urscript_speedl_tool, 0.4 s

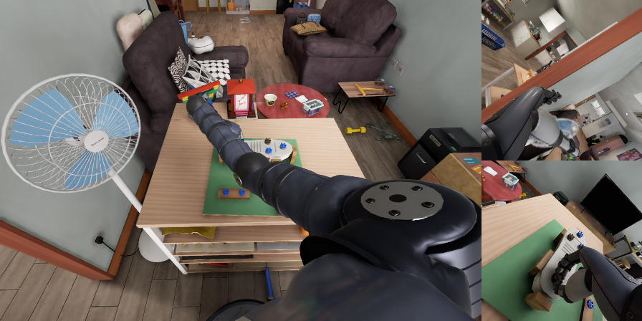R -39 577 598, 0 100 1, 99 0 12, 17, tips 15 30 124, 24 62 125, 6 62 125, -10 40 64, -21 39 58. L -581 175 -5, 36 -13 93, 93 -3 -36, 96, tips 15 12 123, 21 -106 124, 4 -106 125, -13 -107 122, -28 -104 102. Base. Head -37 49. Camera 1467, 0 75 66, 100 0 0

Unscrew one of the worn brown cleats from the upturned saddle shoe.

speedl(in_tool([0.002, 0.000, -0.001, 0.00, 0.00, -0.24]), a=5) # right
rq_move(251) # right
set_thumb([0.002, 0.012, -0.005]) # right
set_index([-0.001, -0.005, -0.001]) # right
set_middle([-0.001, -0.005, -0.002]) # right
set_ring([0.000, 0.000, -0.006]) # right
set_little([0.000, 0.001, -0.006]) # right
speedl(in_tool([0.000, 0.000, 0.000, 0.00, 0.00, 0.00]), a=5) # left
rq_move(0) # left
set_thumb([0.000, 0.000, 0.000]) # left
set_index([0.000, 0.000, 0.000]) # left
set_middle([0.000, 0.000, 0.000]) # left
set_ring([0.000, 0.000, 0.000]) # left
set_little([0.000, 0.000, 0.000]) # left
set_base([0.000, 0.000, 0.000])
set_head([0.00, 0.00])
